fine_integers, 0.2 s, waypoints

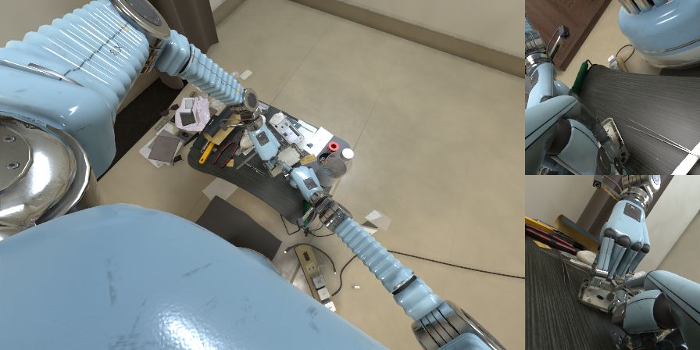R 534 64 272, 4 24 -97, 60 77 21, 0, tips 34 119 86, 32 166 127, 6 63 69, -9 58 62, -21 58 56. L 549 180 293, 22 17 -96, 40 88 25, 0, tips 17 -75 126, 17 -105 127, 7 -68 81, -9 -63 72, -21 -61 63. Camera 276 29 925, 31 19 -93, 52 -86 0
53433,6392,27196,-9819,-29190,-3704,0,3418,11930,8561,3178,16640,12703,589,6272,6865,-919,5798,6234,-2110,5778,5638,54947,18039,29260,6433,28724,3283,0,1745,-7476,12611,1659,-10465,12718,651,-6829,8143,-933,-6302,7176,-2059,-6055,6303

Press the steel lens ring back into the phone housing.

53170,5734,25613,-9985,-29141,-2584,0,3401,11910,8617,2812,14722,13608,590,6273,6855,-963,5789,6319,-2038,5787,5598,55042,18094,29123,6434,28716,3305,54,1600,-7491,12590,1660,-9966,12712,655,-6871,8196,-990,-6325,7192,-1975,-6061,6301
